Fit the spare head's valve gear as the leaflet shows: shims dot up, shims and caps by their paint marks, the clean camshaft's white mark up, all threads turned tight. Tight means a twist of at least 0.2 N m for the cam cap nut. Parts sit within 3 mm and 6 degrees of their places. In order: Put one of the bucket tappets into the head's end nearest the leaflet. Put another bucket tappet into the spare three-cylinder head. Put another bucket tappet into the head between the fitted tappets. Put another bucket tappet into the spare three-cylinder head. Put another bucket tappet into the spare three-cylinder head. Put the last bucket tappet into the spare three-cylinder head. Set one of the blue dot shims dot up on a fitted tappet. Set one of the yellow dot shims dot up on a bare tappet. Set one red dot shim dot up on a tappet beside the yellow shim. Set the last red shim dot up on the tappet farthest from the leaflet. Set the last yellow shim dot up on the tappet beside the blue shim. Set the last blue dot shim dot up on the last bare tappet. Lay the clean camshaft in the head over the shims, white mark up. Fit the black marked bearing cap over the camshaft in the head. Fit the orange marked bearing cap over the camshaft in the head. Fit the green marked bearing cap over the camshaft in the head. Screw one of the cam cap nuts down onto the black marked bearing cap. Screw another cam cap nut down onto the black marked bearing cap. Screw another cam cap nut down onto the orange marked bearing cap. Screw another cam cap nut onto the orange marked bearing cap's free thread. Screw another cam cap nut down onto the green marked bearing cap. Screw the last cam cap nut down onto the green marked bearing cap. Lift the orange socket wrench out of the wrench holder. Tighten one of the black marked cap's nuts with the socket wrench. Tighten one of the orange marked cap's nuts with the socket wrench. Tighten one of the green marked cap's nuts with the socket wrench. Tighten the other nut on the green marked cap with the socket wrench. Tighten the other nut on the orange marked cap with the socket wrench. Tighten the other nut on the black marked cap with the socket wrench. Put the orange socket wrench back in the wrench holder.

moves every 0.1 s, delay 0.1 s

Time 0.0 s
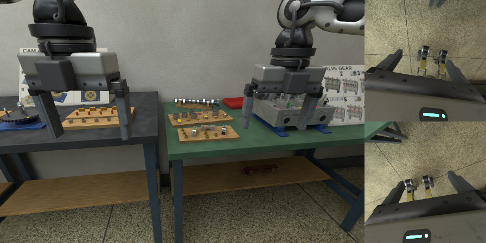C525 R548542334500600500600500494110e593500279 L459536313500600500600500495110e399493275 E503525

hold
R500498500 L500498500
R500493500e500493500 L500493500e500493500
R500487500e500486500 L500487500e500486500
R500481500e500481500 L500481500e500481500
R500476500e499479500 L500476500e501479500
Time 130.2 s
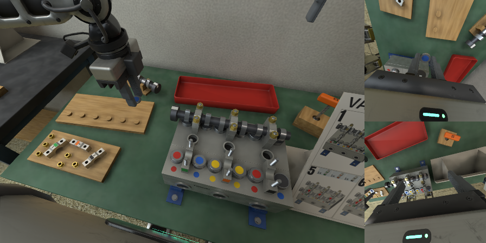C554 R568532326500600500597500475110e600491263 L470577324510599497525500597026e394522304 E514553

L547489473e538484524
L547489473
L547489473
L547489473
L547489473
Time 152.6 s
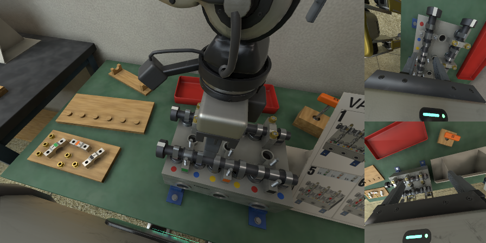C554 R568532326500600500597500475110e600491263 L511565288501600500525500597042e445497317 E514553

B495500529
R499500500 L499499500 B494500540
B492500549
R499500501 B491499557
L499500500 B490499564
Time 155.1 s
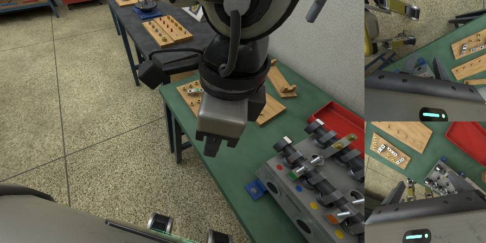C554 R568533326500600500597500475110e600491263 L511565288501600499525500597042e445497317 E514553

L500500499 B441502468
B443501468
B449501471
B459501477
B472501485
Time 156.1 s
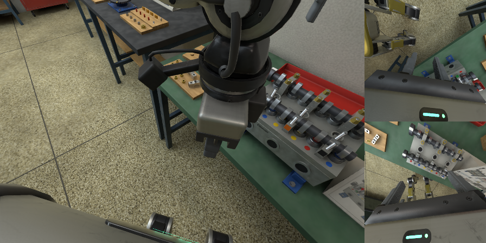C554 R568532326500600500597500475110e601491263 L511565288501600500525500597042e446497317 E514553

R502501500 B529498441
R502501500 B533498433
B535498428
B535498428
B533497431
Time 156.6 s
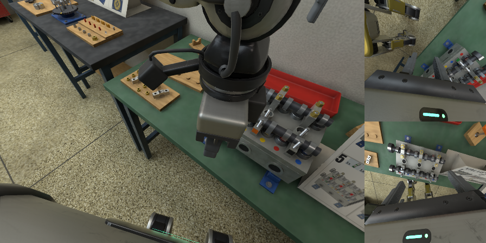C554 R568532326500600500597500475110e601491263 L511565288501600500525500597042e445497317 E514553

B531498437
B526498446
B520499459
B513499473
B506500488
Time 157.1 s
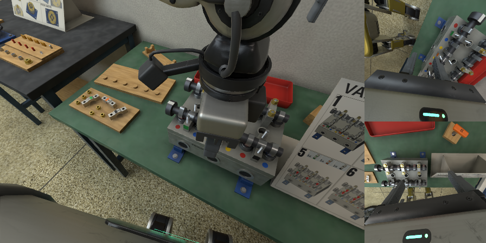C554 R568533326500600500597500475110e601491262 L511565288501600500525500597042e445497317 E514553

R498499500
hold
R499500500
hold
hold
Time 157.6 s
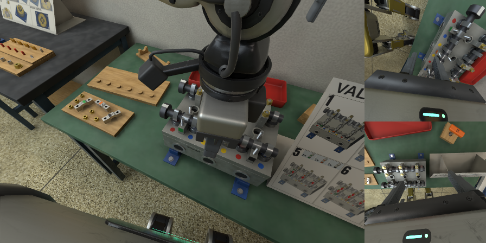C554 R568532326500600500597500475110e601491263 L511565288501600500525500597042e445497317 E514553

hold
L489504504500502500500
L476509509500505500500
L464513514500507500500
L458515516500509500500
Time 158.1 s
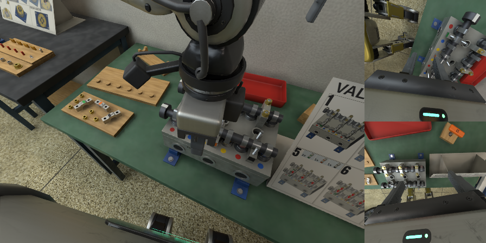C554 R568532326500600500597500475110e601491263 L504568291501600500530500595042e440499318 E514553

L455517517500510500500
L455517518500510501536e447518490
L455517520500510501500e448517484
L456517521500510501500
L457517524500510501500
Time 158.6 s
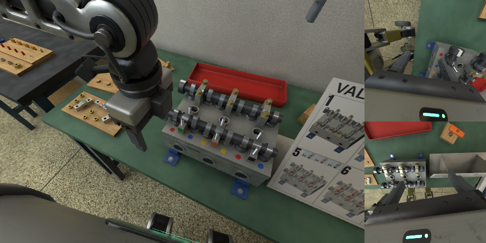C554 R568532326500600500597500475110e601491263 L480577301501600499547500588078e412509314 E514553

L459517526501510500500
L461517529501510500500
L462516531500510501500
L464516534500510501500
L466517535501510500500
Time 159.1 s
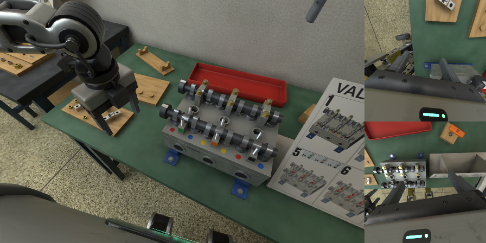C554 R568532326500600500597500475110e601491263 L458586316500600499562500578078e390520300 E514553

L467518535501510500500e490505487
L468518536501510501500e495504493
L470520536501510501500
L473524532500509500500
L481523523500507500500
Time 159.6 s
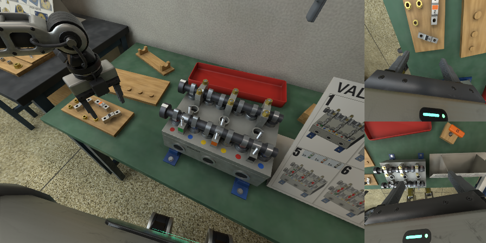C554 R568532326500600500597500475110e600491263 L441596335500600500575500566078e384524294 E514553

L489519513501505500500
L496511505
L499504501
hold
hold
hold
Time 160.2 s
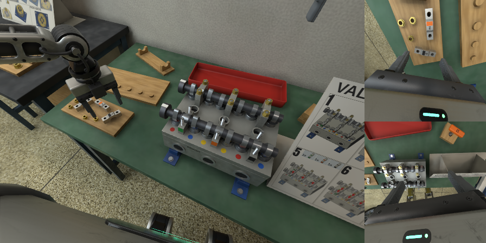C554 R568532326500600500597500475110e600491263 L437603340500600500579500561078e385527295 E514553

L500509500
L500518500
L500520500499500501500
L500516500
L500513500
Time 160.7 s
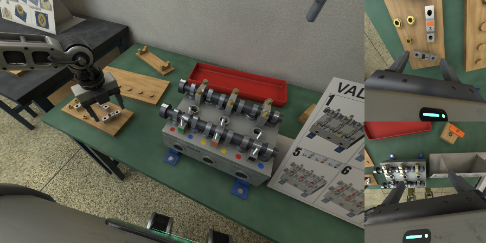C554 R568532326500600500597500475110e601491263 L437610340499600500579501561078e386528296 E514553

L500510500
L500506500
hold
hold
L500500500500500500460
L500500500500500500460
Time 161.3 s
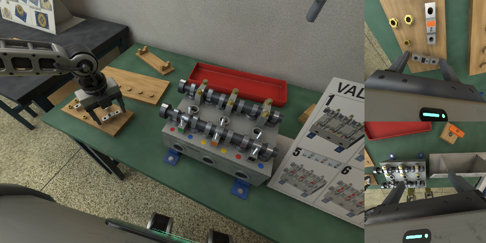C554 R567532326500600500597500475110e600491263 L437613340499600500579501561078e387529297 E514553

L500500500500500500460
L500500500500500500490
L500500500500500500490
L500500500500500500490
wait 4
L501486500
L502470499500499500500
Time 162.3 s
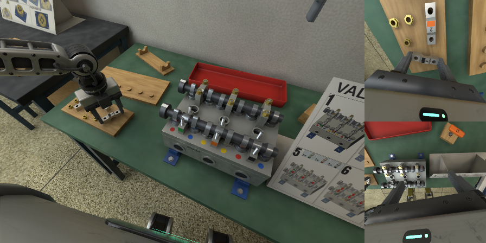C554 R568532326500600500597500475110e601491263 L437613340499600499579501561063e387529297 E514553

L505457498500497500500e495487493
L510451496500495500500e498485496
L517450493500495500500e500485499
L524454489499495500500
L533461486499495500500
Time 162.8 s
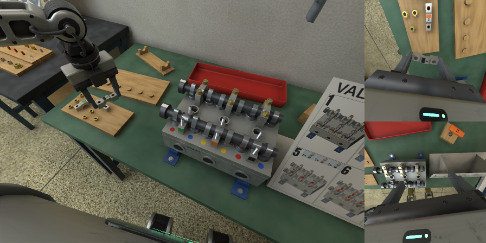C554 R567532326500600500597500475110e601491263 L442589338500600500575500566063e385524295 E514553

L540468484500495500500
L545475482500495500500
L547481480500495499500e527482522
L549486479500494499500e532481523
L550488479500494500500e537483524
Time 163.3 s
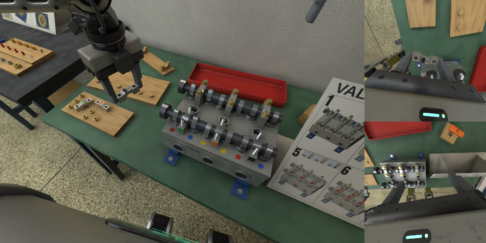C554 R568533326500600500597500475110e601491263 L465575328500600500568500573063e395515304 E514553

L550489479499495500500e541484523
L550489479499495499500e544485520
L550489479500494499500e545486517
L550489479500494499500e548485513
L550488479500495499500
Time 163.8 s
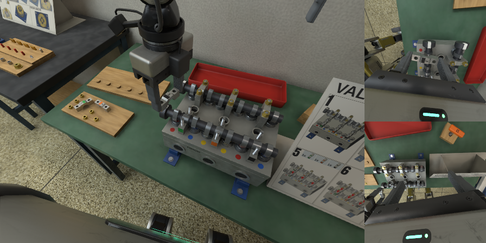C554 R568532326500600500597500475110e601491263 L492569316499600500560501580063e418506316 E514553

L550488479500495500500
L550489479500495500500
L550490479500495499500
L550492479500495499500e550491494
L549496479500495499500e550493491
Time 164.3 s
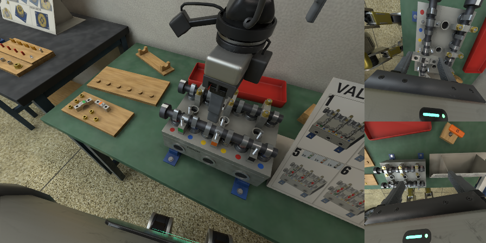C554 R567532326500600500597500475110e600491263 L519563305500600500552501586063e446500318 E514553

L545504481500495500500e547499490
L538512484500495500500
L525519490
L513521495500498499500
L505514498
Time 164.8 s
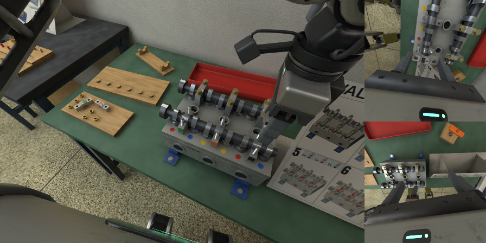C554 R567532326500600500597500475110e600491263 L539568297499600500545501589063e469500314 E514553

hold
hold
hold
L500508500501500500500
L500515500501500501500
L500514500
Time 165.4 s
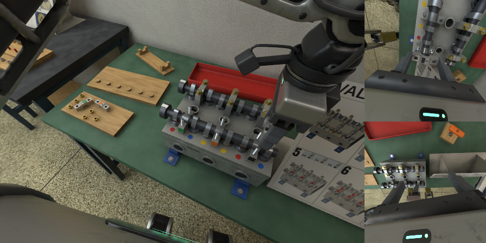C554 R568532326500600500597500475110e601491263 L540571296500600500544500590063e471502314 E514553

L500508501
L500505500
L500505499
hold
hold
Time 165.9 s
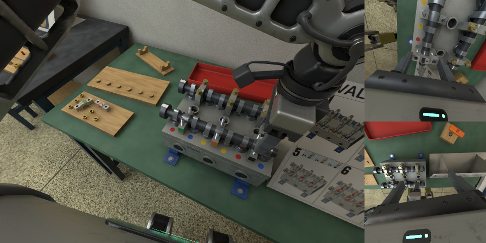C554 R568532326500600500597500475110e601491263 L540576296499600500544500590063e472505314 E514553

hold
L500506500
L500512500
L500515500
L500513500
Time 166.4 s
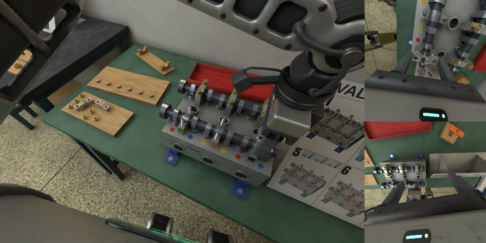C554 R568532326500600500597500475110e601491263 L540579296499600500544500590063e473506315 E514553

L500507500
L500502500
hold
hold
L500500500501500500511
hold
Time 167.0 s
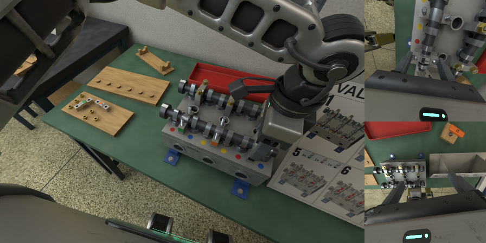C554 R568532326500600500597500475110e601491263 L540583296499600500544500590063e473508315 E514553

hold
hold
L500493500
L499479501
L494468503500501500500
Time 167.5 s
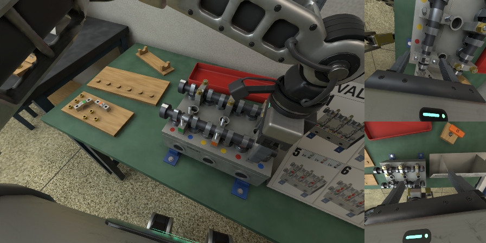C554 R568532326500600500597500475110e601491263 L540582296499600501544499590074e473507315 E514553

L486464507
L475469512499501500500
L465479518499501500500
L457490522500502500500e454493507
L452499524
